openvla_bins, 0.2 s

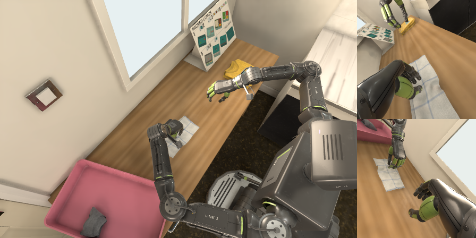R 193 -100 1015, -20 48 85, -98 -13 -16, 38, tips 15 21 125, 21 73 126, 4 73 125, -12 73 121, -28 75 109. L -8 84 1017, 3 48 87, -60 71 -37, 12, tips 14 -34 124, 23 -61 127, 3 -59 126, -13 -61 122, -29 -63 110. Base. Camera 980, -1 -49 -87

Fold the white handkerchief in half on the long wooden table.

128 128 128 128 128 128 100 128 128 128 128 128 128 128 128 128 128 128 128 128 128 128 131 128 137 130 129 128 110 128 132 128 127 126 128 128 123 128 128 124 128 128 124 128 128 128 128
